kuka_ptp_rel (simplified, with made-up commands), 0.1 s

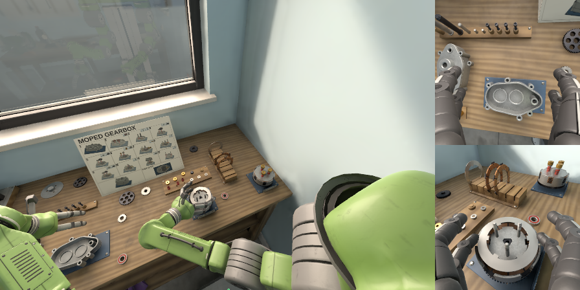R joints -47 -20 67 35 70 127 -31, 465 -110 89, 47 -79 -39, -86 -51 0, 114, tips 18 -66 147, 18 65 147, -18 54 149, -18 -54 148. L joints 26 -27 80 64 146 112 -152, 512 394 165, 40 14 -91, 3 -99 -15, 126, tips 18 74 147, 18 -74 147, -18 -74 147, -18 74 147. Torso joints 784. Base. Camera 106 -31 772, 64 -28 -72, -41 -91 0

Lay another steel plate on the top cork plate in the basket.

R: GRIP(114.7)
R: SET_middle({middle_x 0.0, middle_y 3.0, middle_z 1.0})
R: SET_ring({ring_x 0.0, ring_y -3.0, ring_z 1.0})
